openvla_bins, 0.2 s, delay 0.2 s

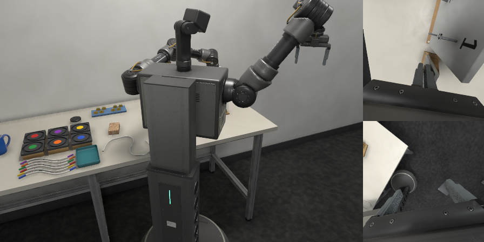R 602 -278 1295, 2 88 47, 94 13 -30, 110. L 217 -130 1763, 12 94 33, -35 -27 90, 5. Base. Camera 823, -2 -88 -47

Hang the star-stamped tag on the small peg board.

128 128 128 128 128 128 255 129 105 111 128 128 128 81 128 128 128
